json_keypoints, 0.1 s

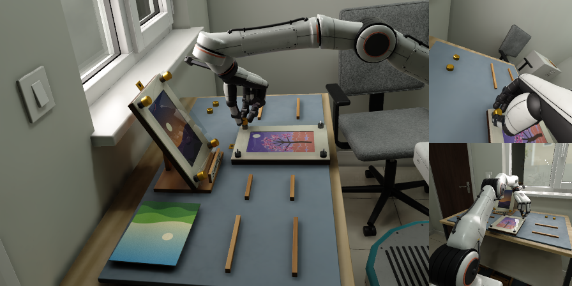R 713 -110 71, 2 1 -100, -64 -77 -2, 13, tips 21 48 176, 34 81 178, 9 84 178, -14 61 80, -31 59 72. Base. Camera 648 1109 632, 12 -88 -47, -99 -8 -10
{"arm": {"points": [710.4, -111.5, 191.2, 722.9, -97.8, 71.5, 702.1, -122.9, 70.9], "thumb": [21.3, 48.4, 176.2], "index": [34.0, 80.9, 178.1], "middle": [8.8, 83.7, 177.6], "ring": [-14.3, 61.4, 79.7], "little": [-31.0, 59.2, 72.3]}, "base": [0.0, 0.0, 0.000]}

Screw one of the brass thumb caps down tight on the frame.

{"arm": {"points": [711.5, -112.4, 189.4, 719.5, -103.3, 69.5, 706.5, -118.5, 69.2], "thumb": [24.4, 63.9, 171.5], "index": [32.2, 74.6, 176.0], "middle": [9.0, 75.4, 175.2], "ring": [-14.7, 61.2, 79.6], "little": [-30.4, 59.2, 72.4]}}
